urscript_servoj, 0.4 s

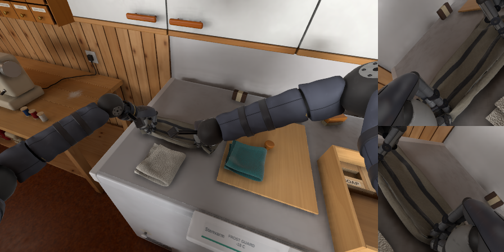R joints 101 19 -124 105 44 -60 108, 559 -15 30, 8 0 -100, 100 2 8, 0, tips 16 35 125, 25 49 125, 6 49 126, -10 40 59, -21 40 53. L joints 58 40 -62 89 63 -55 3, 626 174 29, 6 -5 -100, -77 63 -8, 0, tips 17 -32 123, 23 -45 124, 6 -44 124, -10 -40 58, -21 -40 53. Torso joints 714. Base. Head 0 45. Camera 132 34 543, 71 -2 -71, 0 -100 2
servoj([1.7601, 0.3314, -2.1653, 1.8356, 0.7652, -1.0553, 1.8817]) # right
rq_move(255) # right
set_thumb([0.016, 0.035, 0.125]) # right
set_index([0.025, 0.049, 0.125]) # right
set_middle([0.006, 0.049, 0.126]) # right
set_ring([-0.010, 0.040, 0.059]) # right
set_little([-0.021, 0.040, 0.053]) # right
servoj([1.0156, 0.7067, -1.0779, 1.5582, 1.0981, -0.9551, 0.0549]) # left
rq_move(255) # left
set_thumb([0.017, -0.032, 0.123]) # left
set_index([0.023, -0.045, 0.124]) # left
set_middle([0.006, -0.044, 0.124]) # left
set_ring([-0.010, -0.040, 0.058]) # left
set_little([-0.021, -0.040, 0.053]) # left
set_torso([0.714])
set_base([0.000, 0.000, 0.0000])
set_head([-0.0003, 0.7842])

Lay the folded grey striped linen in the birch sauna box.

servoj([1.8697, 0.3619, -2.1276, 1.8470, 0.9046, -1.0478, 1.7785]) # right
set_thumb([0.022, 0.081, 0.098]) # right
set_index([0.015, 0.026, 0.112]) # right
set_middle([0.003, 0.026, 0.111]) # right
set_ring([-0.011, 0.042, 0.057]) # right
set_little([-0.021, 0.041, 0.051]) # right
servoj([1.1105, 0.6856, -1.0553, 1.5551, 1.1470, -1.0533, 0.0644]) # left
set_thumb([0.021, -0.071, 0.103]) # left
set_index([0.016, -0.026, 0.113]) # left
set_middle([0.003, -0.027, 0.111]) # left
set_ring([-0.011, -0.042, 0.056]) # left
set_little([-0.021, -0.042, 0.051]) # left
set_torso([0.713])
set_base([0.000, 0.000, 0.0002])
set_head([0.0015, 0.7829])
